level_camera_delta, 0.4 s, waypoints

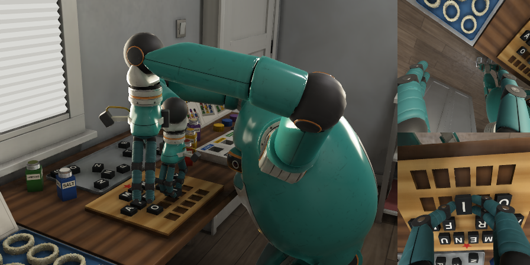R -59 554 1111, 0 100 0, -49 0 -87, 25, tips 0 -22 145, 12 21 147, -12 21 146. L -91 348 749, 0 100 0, -2 0 100, 126, tips 0 75 145, 12 -74 147, -12 -74 147. Base. Camera 606, 1 32 95, 100 -2 0

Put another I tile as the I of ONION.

R497505502500501500485t500510497i500492498m500492498 L500500500 B500500500
